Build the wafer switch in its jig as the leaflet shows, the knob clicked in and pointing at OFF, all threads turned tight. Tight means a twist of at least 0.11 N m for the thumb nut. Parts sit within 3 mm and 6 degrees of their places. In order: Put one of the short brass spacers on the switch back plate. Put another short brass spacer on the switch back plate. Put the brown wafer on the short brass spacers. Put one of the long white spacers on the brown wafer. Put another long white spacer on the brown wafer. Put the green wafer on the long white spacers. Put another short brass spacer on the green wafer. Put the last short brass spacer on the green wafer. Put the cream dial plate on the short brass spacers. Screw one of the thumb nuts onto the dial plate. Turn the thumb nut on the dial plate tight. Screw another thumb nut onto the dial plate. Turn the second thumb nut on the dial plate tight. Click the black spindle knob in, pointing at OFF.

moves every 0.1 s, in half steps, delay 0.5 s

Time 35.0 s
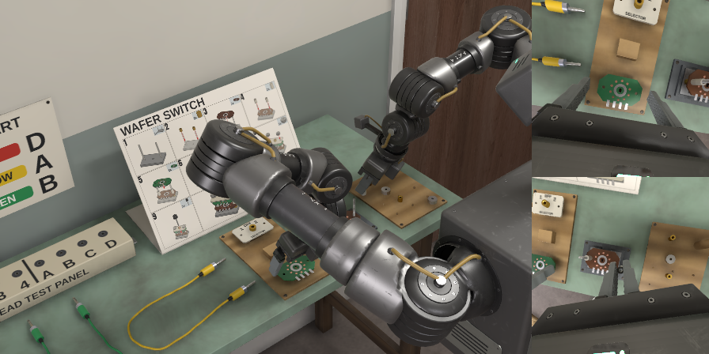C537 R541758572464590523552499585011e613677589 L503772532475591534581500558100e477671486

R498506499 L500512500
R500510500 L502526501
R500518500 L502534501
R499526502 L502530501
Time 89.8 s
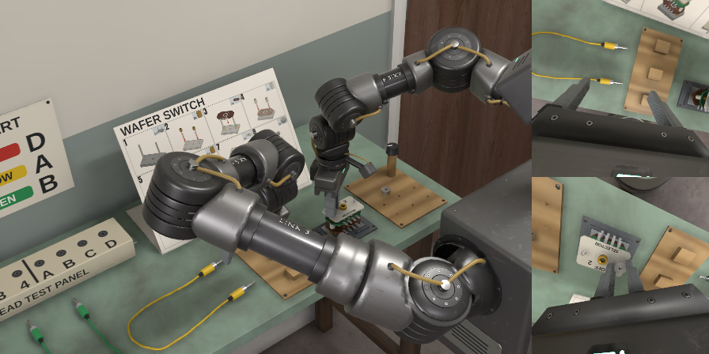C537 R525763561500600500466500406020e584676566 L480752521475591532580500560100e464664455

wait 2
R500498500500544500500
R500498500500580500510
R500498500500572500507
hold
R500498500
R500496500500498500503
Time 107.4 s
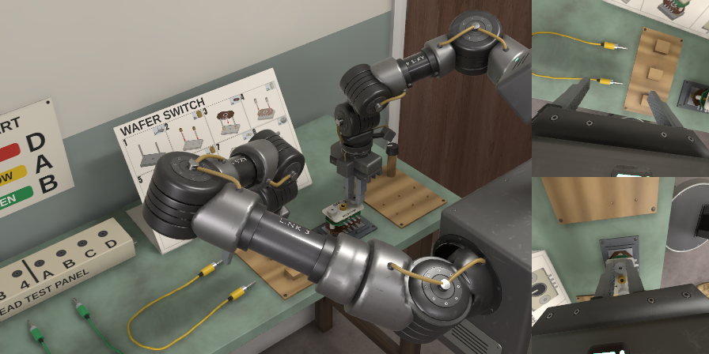C537 R539762570500600500559500419020e597673577 L480752521475591532580501560100e464665455

R500500500499582502500
R500500500500536500500
hold
hold
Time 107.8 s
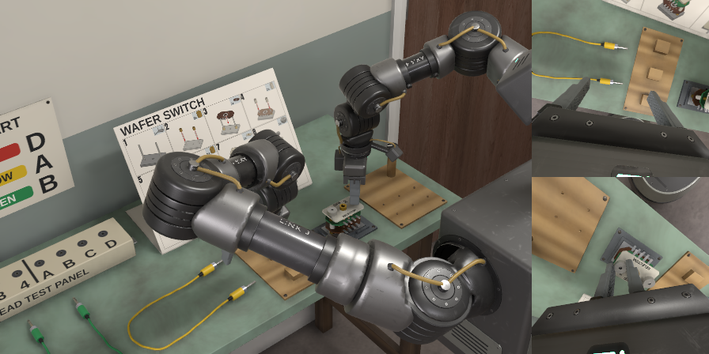C537 R539762570500600501474501404020e596673577 L480752521475591532580501560100e464665455

R500500500500498500510
R500500500500498500507
hold
hold
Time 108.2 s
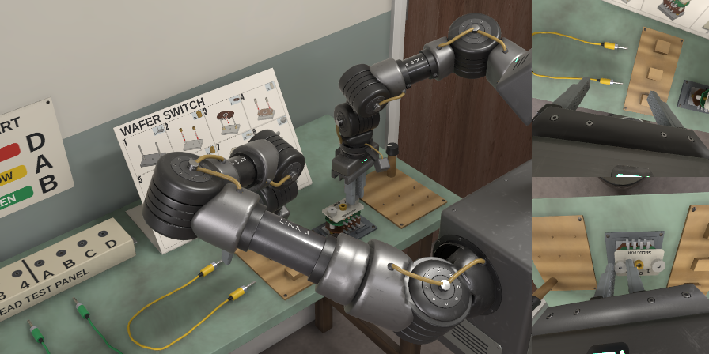C537 R538763570500600500432500427020e596675578 L480752521475591532580501560100e464665455

R500500500500494500500
R500500500500456500500
R500500500500412500500
R500500500500384500500e499470487
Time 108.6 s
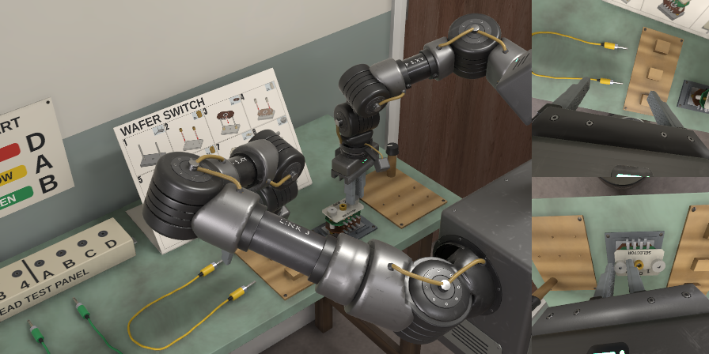C537 R538763570500600500432500426028e596675578 L480752521475591532580501560100e464665455

R501498498500380500500
R501498498500378500500
R501498498500380500500
R500500500500378500500e496470483
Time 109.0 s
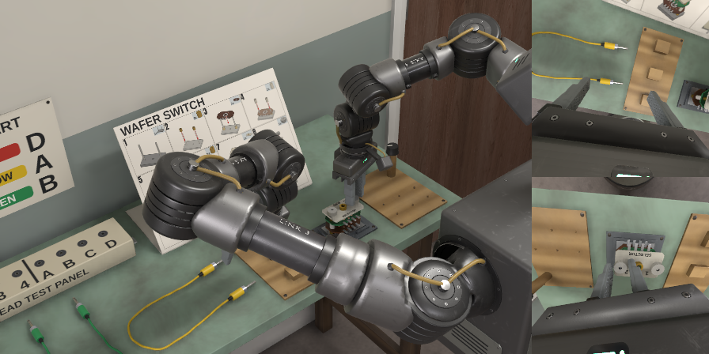C537 R538763570500600500447500415027e596675578 L480752521475591532580501560100e464665455

R500500500500380500500
R500500500502380501500
R500500500502378501500
R500500500500378500500
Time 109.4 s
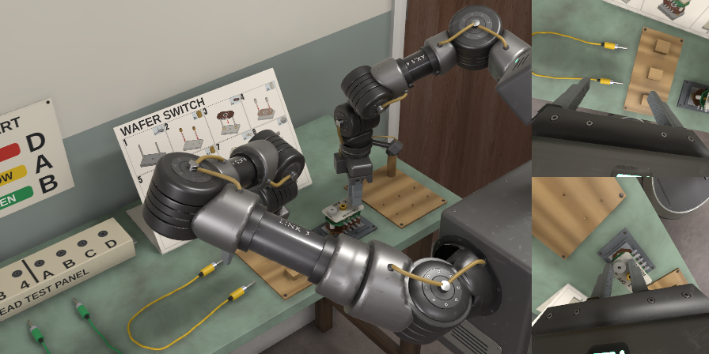C537 R538762569500600500525500403027e596669575 L480752521475591532580501560100e464665455

R502498501500378500500e499492494
R500500500500378500500
R500500500500380500500e501504503
R500500500500378500500e501504503
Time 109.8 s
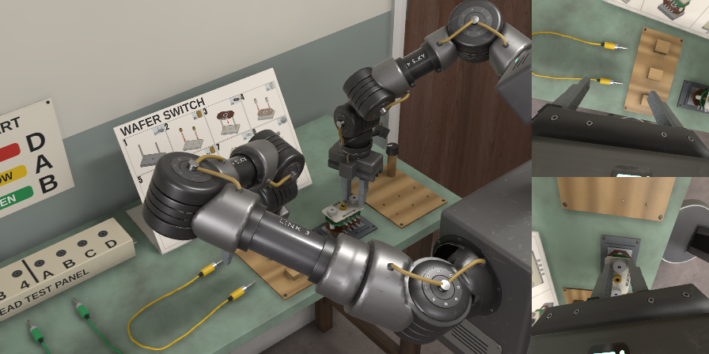C537 R538763570499600500588501452027e595664572 L480752521475591532580500560100e464665455

R501500498500378500500e501502503
R502500501500378500500e500500500
R500500500500378500500e499498497
R500500500500378500500e500500500
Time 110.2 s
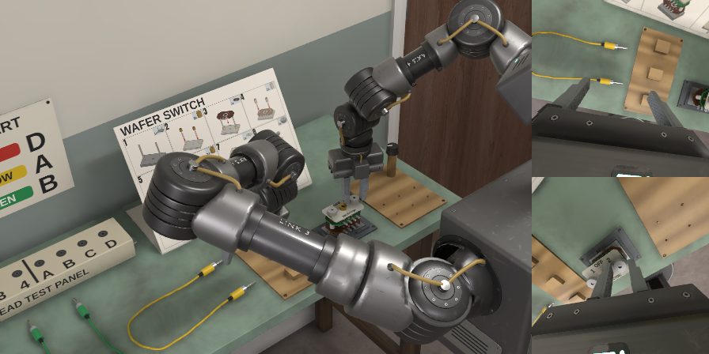C537 R538763570500600500595500532027e595662570 L480752521475591532580501560100e464665455

R500500500502378501500e500500500
R501498498500378500500e500500500
R500500500500378500500e500500500
R500498500500378500500e498500499
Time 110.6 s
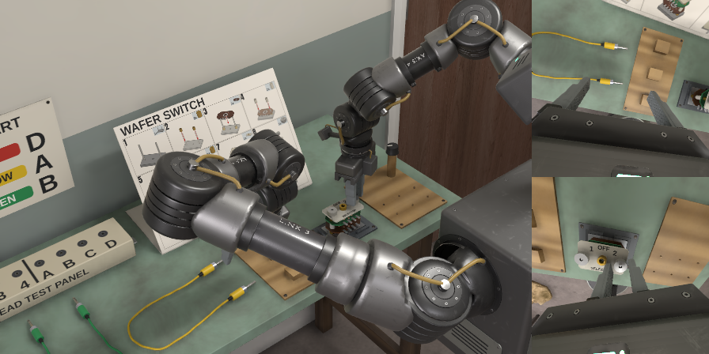C537 R538763570500600500551500586027e594662570 L480752521475591532580501560100e464665455

R500500500500386500500
R500500500500424500500
R500500500500468500489
hold
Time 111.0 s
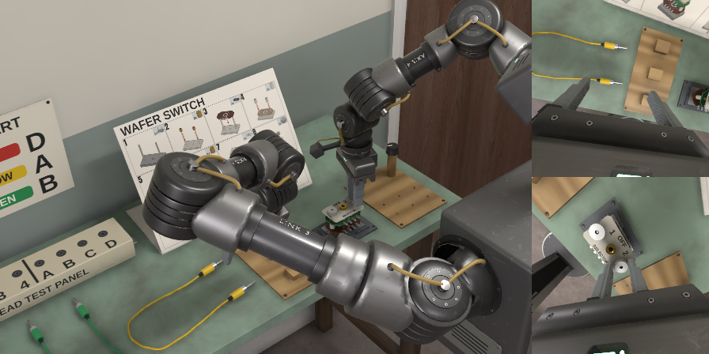C537 R538762569500600500461500592027e594662570 L480752521475591532580501560100e464665455

hold
hold
R503500499500508500500
R503500499500550500500
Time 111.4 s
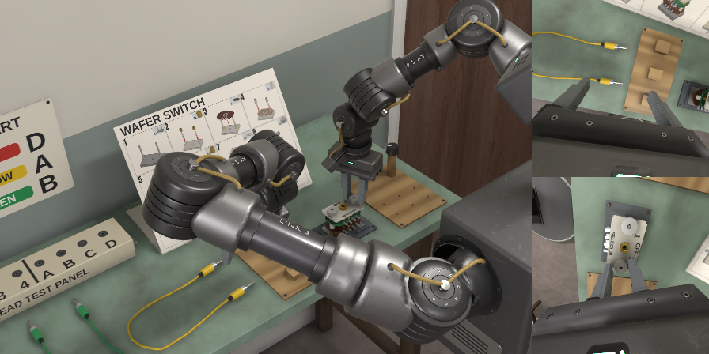C537 R538763570500600500415500552027e594661569 L480752521475591532580501560100e464665455

R503500499500596500500
R503500499500626500500
R501500498500632500500
R501500498500632500500
